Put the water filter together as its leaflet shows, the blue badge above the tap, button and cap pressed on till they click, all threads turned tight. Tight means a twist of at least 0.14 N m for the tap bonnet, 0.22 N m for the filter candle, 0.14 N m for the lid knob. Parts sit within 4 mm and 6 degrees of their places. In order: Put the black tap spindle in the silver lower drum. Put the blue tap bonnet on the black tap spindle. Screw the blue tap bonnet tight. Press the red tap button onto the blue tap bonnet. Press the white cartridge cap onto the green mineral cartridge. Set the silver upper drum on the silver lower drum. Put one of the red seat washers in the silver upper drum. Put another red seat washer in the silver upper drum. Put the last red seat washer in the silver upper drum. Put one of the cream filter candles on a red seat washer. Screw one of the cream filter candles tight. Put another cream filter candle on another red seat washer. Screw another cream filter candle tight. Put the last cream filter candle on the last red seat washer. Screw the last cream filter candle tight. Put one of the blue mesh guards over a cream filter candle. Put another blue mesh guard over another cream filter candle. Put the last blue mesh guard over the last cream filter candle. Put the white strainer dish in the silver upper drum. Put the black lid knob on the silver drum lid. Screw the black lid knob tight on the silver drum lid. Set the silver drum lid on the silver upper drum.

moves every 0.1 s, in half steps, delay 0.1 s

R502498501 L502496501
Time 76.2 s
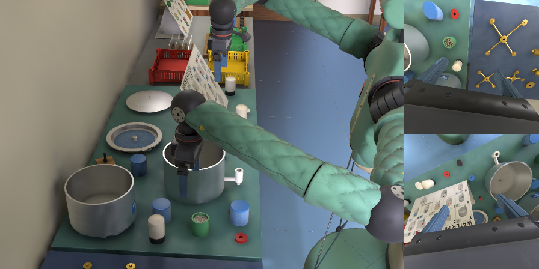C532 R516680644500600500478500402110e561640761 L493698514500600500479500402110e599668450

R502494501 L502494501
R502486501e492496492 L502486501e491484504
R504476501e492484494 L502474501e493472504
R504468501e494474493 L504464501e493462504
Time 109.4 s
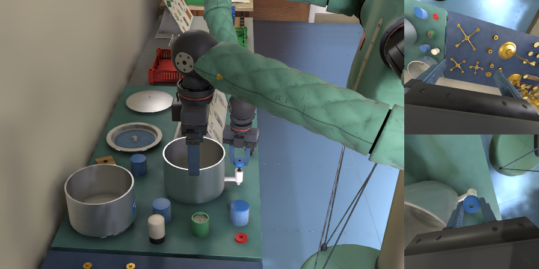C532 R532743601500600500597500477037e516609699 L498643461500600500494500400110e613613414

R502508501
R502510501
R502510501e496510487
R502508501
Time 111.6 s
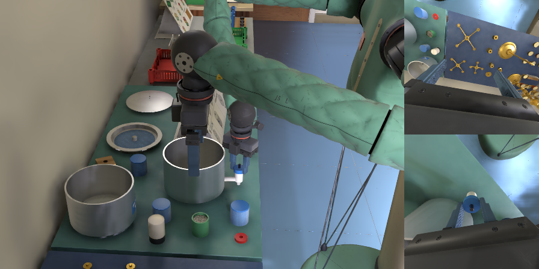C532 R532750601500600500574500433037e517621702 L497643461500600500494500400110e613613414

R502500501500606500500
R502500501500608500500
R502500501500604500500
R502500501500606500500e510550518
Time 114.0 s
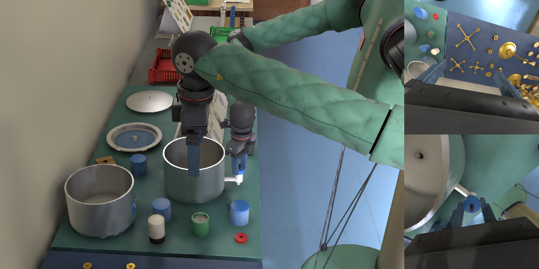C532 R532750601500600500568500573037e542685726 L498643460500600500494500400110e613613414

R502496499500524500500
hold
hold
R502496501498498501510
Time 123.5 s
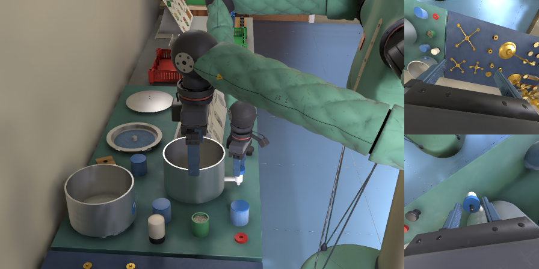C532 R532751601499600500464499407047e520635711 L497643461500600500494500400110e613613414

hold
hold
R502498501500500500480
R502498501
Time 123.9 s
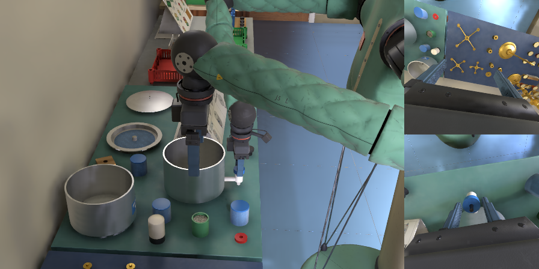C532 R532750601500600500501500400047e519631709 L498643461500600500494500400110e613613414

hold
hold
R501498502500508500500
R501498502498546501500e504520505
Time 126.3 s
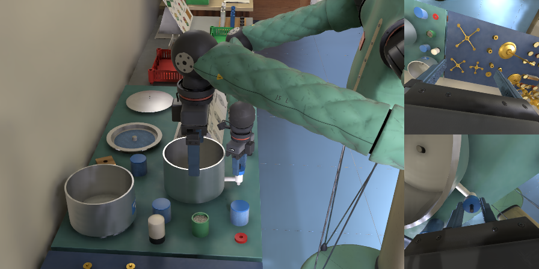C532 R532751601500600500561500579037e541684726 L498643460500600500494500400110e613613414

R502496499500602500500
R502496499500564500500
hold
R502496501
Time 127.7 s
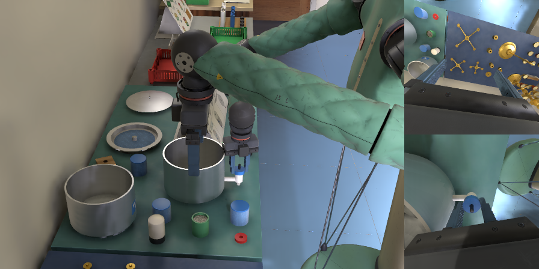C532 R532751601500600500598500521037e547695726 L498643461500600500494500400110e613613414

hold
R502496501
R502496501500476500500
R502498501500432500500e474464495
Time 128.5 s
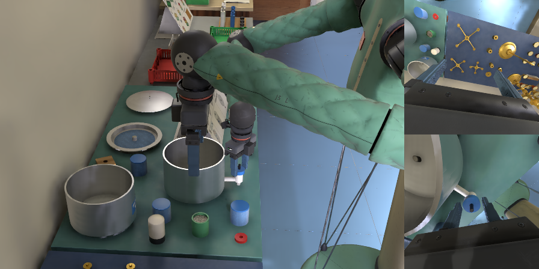C532 R532751601500600500558500582047e541685726 L497643461500600500494500400110e613613414

R501498504500392500500e467444489
R501496504500390500500
R502496501499390498500
R502498501499390498500e471448481
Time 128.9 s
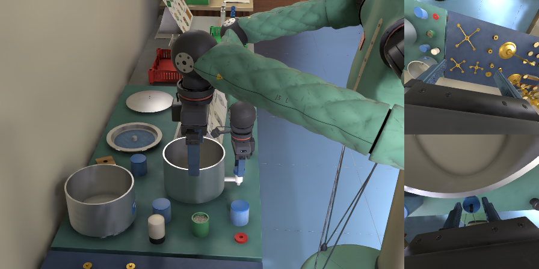C532 R532751601500600500479500598047e534673725 L498643461500600500494500400110e613613414

R502498501500392500500
R501496502500388500500
R502496501500390500500e475448478
R502496501500392500500
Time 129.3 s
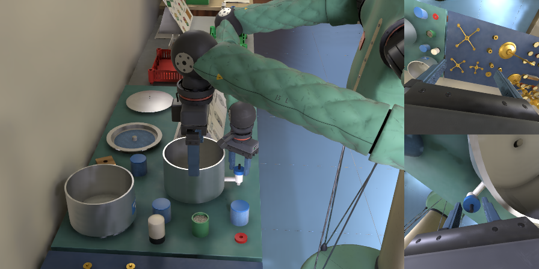C532 R532751601500600500415499552047e529661722 L497643461500600500494500400110e613613414

R502496501500390500500
R501498502499390498500e477448473
R501496502499390498500
R502496501500392500500
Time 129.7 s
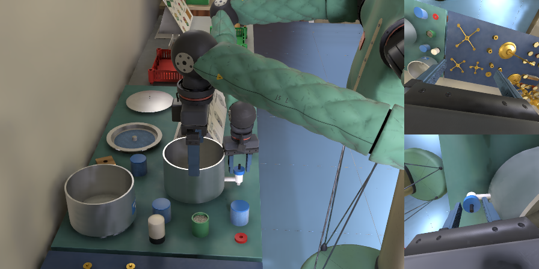C532 R532751601500600500404500473047e524649718 L498643461500600500494500400110e613613414

R502498501500392500500e481452472
R502498501500392500500
R501496502500390500500
R502496501500390500500e485456465
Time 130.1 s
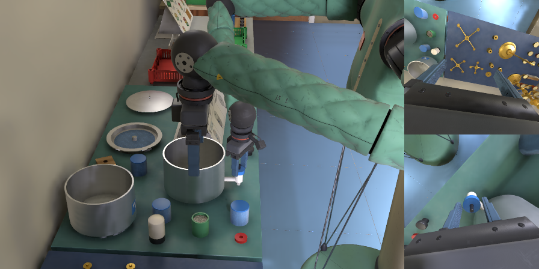C532 R532751601499600500454499411047e521639713 L498643461500600500494500400110e613613414

R502496501500416500500
R502496501500460500500
hold
R501498502
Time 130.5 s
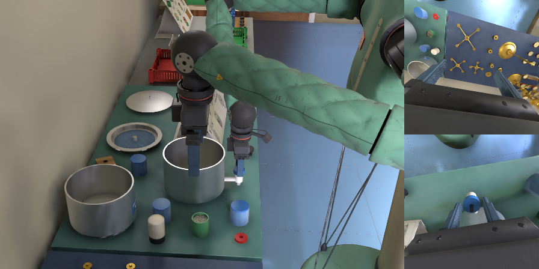C532 R532751601500600499501499400047e519631709 L498643460500600500494500400110e613613414

R501498502500500500480
hold
hold
hold
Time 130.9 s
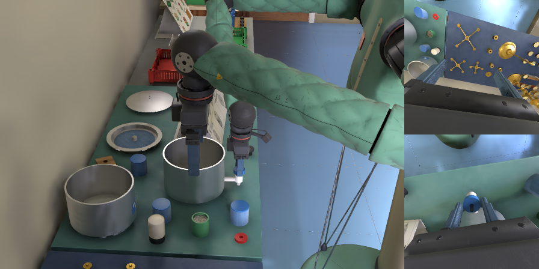C532 R532751601500600499501499400043e519631709 L498643461500600500494500400110e613613414

hold
hold
R502498501500524500500
R502500501500566500500e505532509
R502500501500596500500
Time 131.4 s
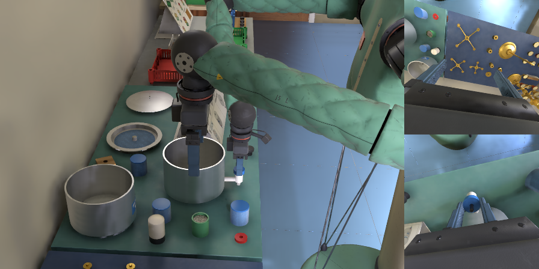C532 R532751601500600500489499401036e519632709 L498643460500600500494500400110e613613414

R502500501500606500500
R502500501500606500500e512550517
R502500501500606500500
R502500501500606500500
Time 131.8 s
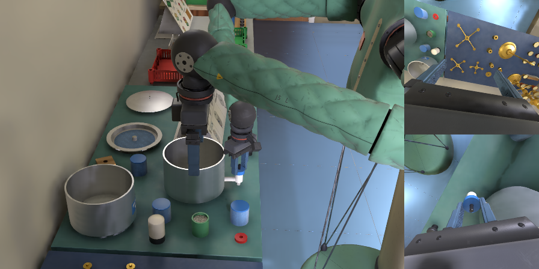C532 R532751601499600500422499437036e521641714 L498643461500600500494500400110e613613414

R502500501498606501500
R502500501498606501500e517552516
R502500501498608501500
R502500499500604500500
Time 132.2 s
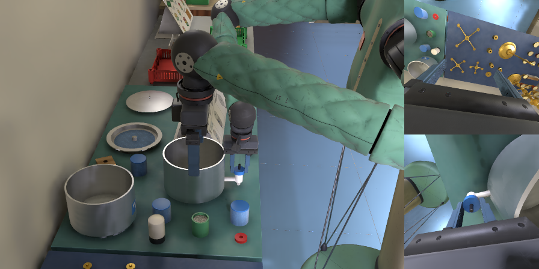C532 R532751601500600500401499511036e525652719 L498643461500600500494500400110e613613414

R502500499500604500500e519556509
R502500499498604501500
R502500501498606501500e523556508
R502500501498608501500
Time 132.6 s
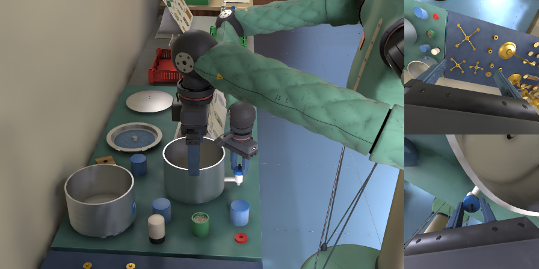C532 R532751601500600500438500578036e530663723 L498643461500600500494500400110e613613414

R502500501500606500500
R502500501500604500500e523552501
R502500501500606500500
R502500501500604500500
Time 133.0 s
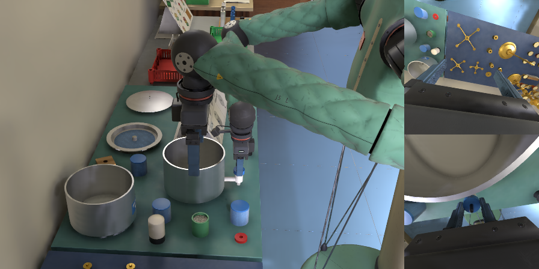C532 R532751601500600500513500599036e536675725 L498643461500600500494500400110e613613414

R502500501500604500500e527554498
R502500501500596500500
R502500501500576500500
R502500501500556500500
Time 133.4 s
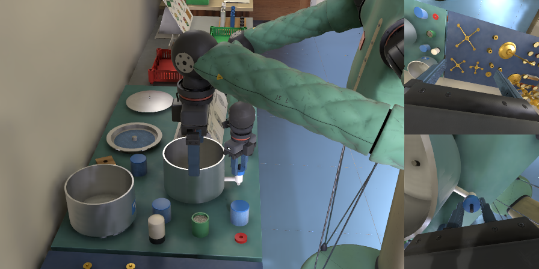C532 R532751601500600500575500566036e542686726 L498643461500600500494500400110e613613414

R502500501500538500500
R502500501500524500500
R502500501500512500500
hold
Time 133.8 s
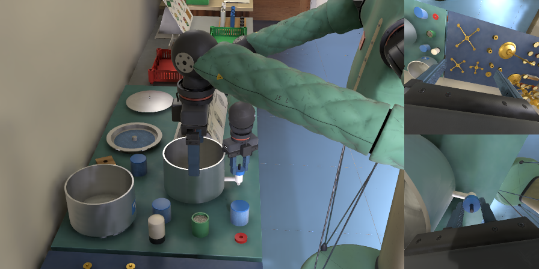C532 R532751601500600500589500545036e545691726 L498643461500600500494500400110e613613414

hold
R502498501500500500511
R502492501 L502498508500502500500
R502460501e486482496 L498510534500510500500
R505428509e480466504 L495526566501520502500
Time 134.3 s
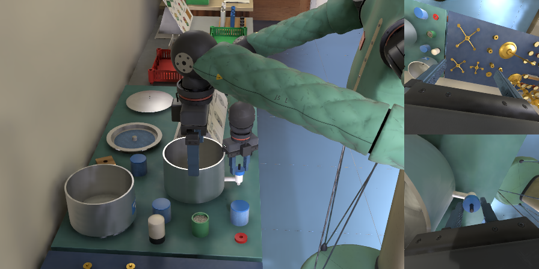C532 R532750601500600500589500545047e545691726 L497643462500600500492500400110e612613414

R511424545 L492540598499530502500
R522440585 L489548616501536502500
R525464616 L487548623501536504500e432460525
R525482630 L488550625501538504500e427458528
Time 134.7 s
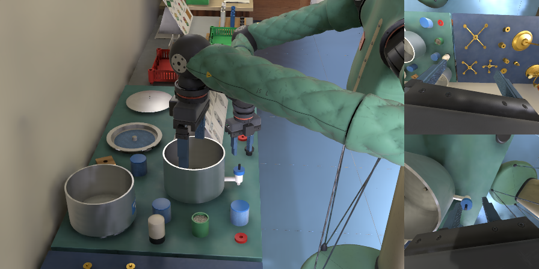C532 R535736613500600500589500545047e546684736 L495653483499600500470500405110e604608416

R519492630 L488548621503538503500e421460535
R512494630500500500505 L488552619503538503500e415466538
R508496631 L487552615502536501500e409468544
R507496634500500500509 L488554619502538501490e401470553
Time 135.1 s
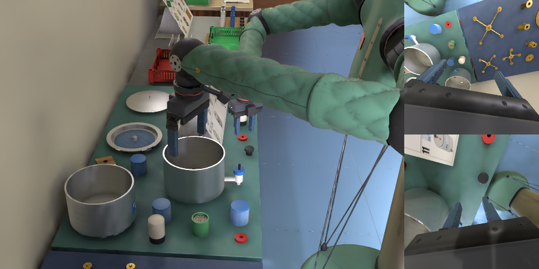C532 R538735641500600500589500545052e563675761 L492665509497600501444500417110e590600422

R506498632 L486552619503538503500e400476557
R510498631502500499504 L488550621503538503481e398480564
R513498634 L489550622503538503500e394486572
R511500634500502500505 L487550623503538503491e392494579
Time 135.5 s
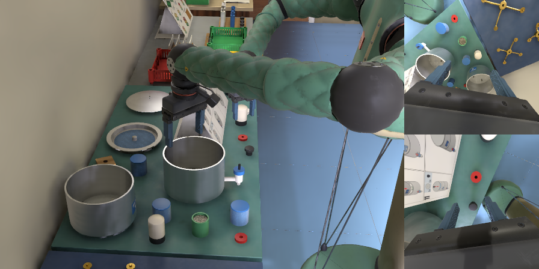C532 R539735666500600500589500545060e586663782 L489675531497600503426500433091e570594434

R509502633 L486550621502538501500e394498584
R511506633500500500503 L486550621502538501491e396504590
R513506632 L486550621504538501500e401510593
R515508627 L487550617505538503490e407522593
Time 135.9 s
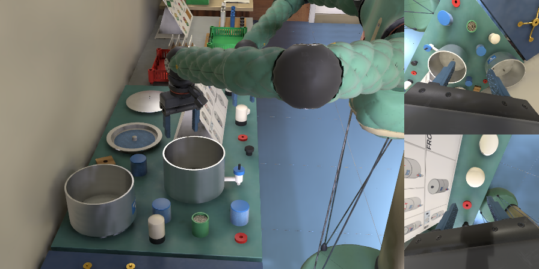C532 R541736699500600499590500544068e612650795 L485688561498600506408500460073e549593451

R520518628 L487554617505538503500e409526601
R520532615 L487556615502536501491e414532603
R515562585 L486558613502536501500e419540606
R510586547 L488558612504536501491e426544608
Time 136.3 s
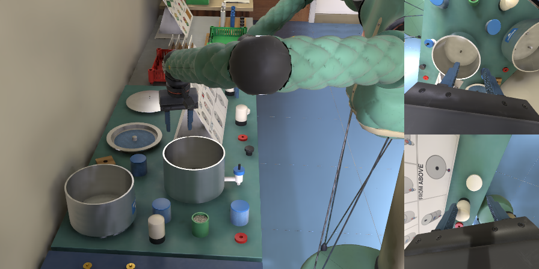C532 R545742725500600500590500544068e633639801 L483701587499600508401500487054e530597471

R506584519 L486560613504536501500e432548608
R501562504 L488558612504536501495e438554613
R503530497 L490554614504540501500e446558610
L492554617504542501500e450562618
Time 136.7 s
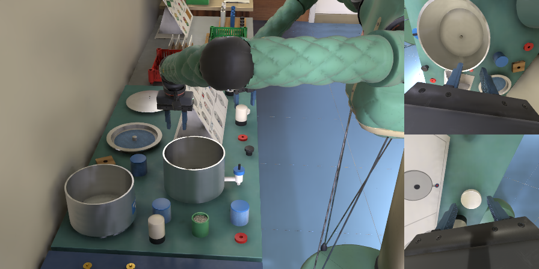C532 R546759730500600500590500544068e632642800 L480714612503599510401501515040e516606493

L491556609504542501500e458564617
L495564606504542501500e465570617
L494584592504536501500e473582604
L493600567502528501500e484590586
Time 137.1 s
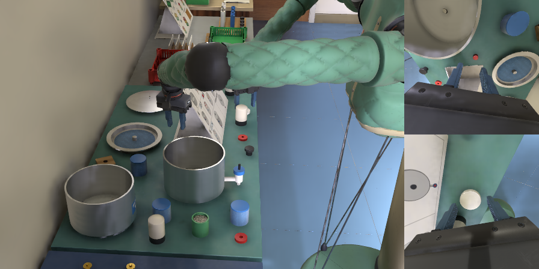C532 R546759730500600500590500544068e631642800 L478728636507599511411501545040e507618517

L498612540502518501500e492592569
L498606520501508502500e499582551
L499590504501502502500e502570535
L501564496e503556524
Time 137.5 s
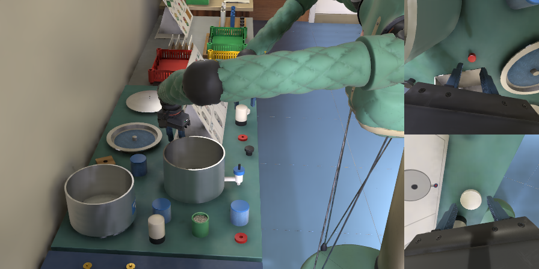C532 R546759729500600500590500544068e631643800 L477749645508599511417501555040e505635531

L500530494e502528514
hold
hold
hold
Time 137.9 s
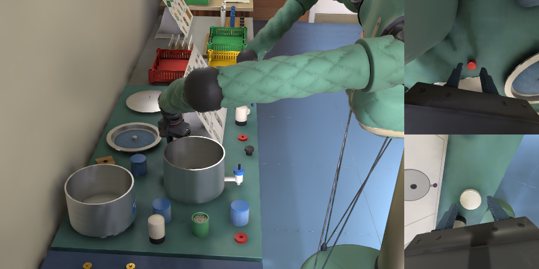C532 R546759729500600500590500544068e631643800 L477759644508599511417500555040e506640533

hold
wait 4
R501498496 L501494498
L503494497
hold
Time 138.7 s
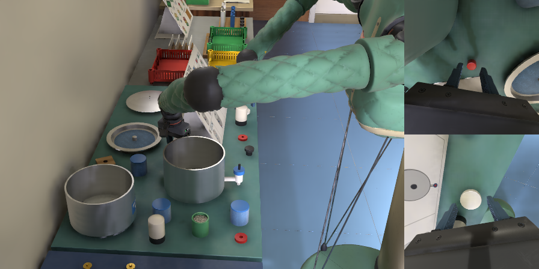C532 R546759729500600500590500544068e631643800 L477758644508599511417500555040e506640532

hold
hold
L502498499
L502502499
L502508499502502499500
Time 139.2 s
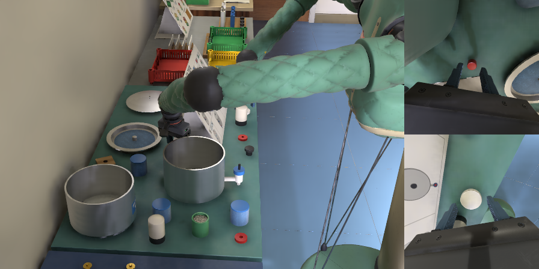C532 R546759729500600500590500544068e631643800 L478758644508599511417500555040e506640532

L502510499
L502508499
L502506499
L503508497
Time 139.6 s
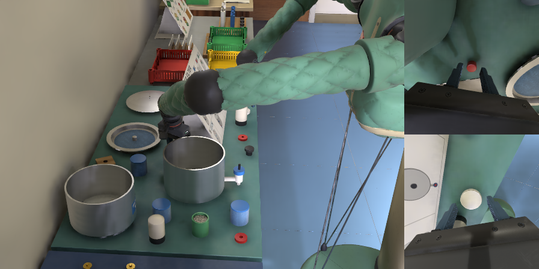C532 R546759729500600500590500544068e631643800 L478761644508599512417500556040e506642533

L503508497
L502508499
L502508499
hold
